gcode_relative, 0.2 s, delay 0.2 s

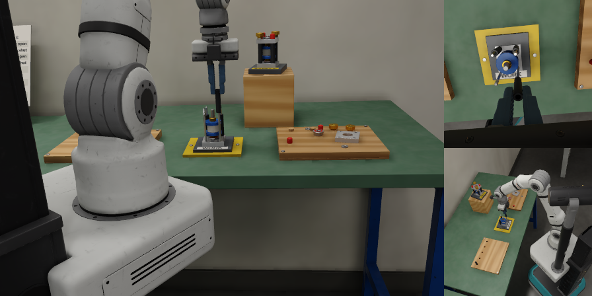R 495 158 166, 0 0 -100, 56 -83 0, 12. Base. Camera -334 -542 383, 72 61 -33, 63 -78 -4

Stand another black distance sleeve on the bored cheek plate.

G91 G1 X-0.1 Y-0.2 Z-32.8 A0.0 B0.0 C0.0 S0.0
